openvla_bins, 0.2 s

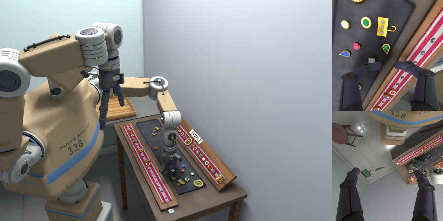R -163 7 818, -2 87 48, 22 -47 86, 126, tips 0 -74 146, 0 74 147. L 13 305 1320, -3 87 49, -62 37 -69, 26, tips 0 21 130, 0 -21 130. Base. Camera 947, 2 -87 -49

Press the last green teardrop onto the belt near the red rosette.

128 128 128 128 128 128 255 128 128 128 128 128 128 142 139 124 128 126 127 52 128 128 128 128 128 128 128 128 128
